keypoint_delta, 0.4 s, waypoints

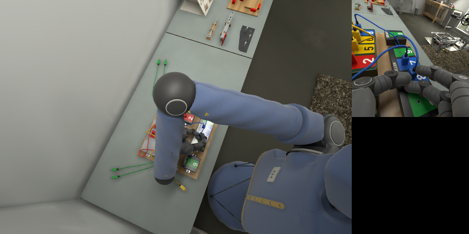R 70 1092 267, 66 51 55, 70 -15 -70, 0, tips 0 -10 157, 15 19 165, -15 -1 156. Base. Camera 2005, -5 95 32, 100 5 0

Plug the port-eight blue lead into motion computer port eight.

R500504500500501500500501500t500516489i500475485m500492495 B500500500
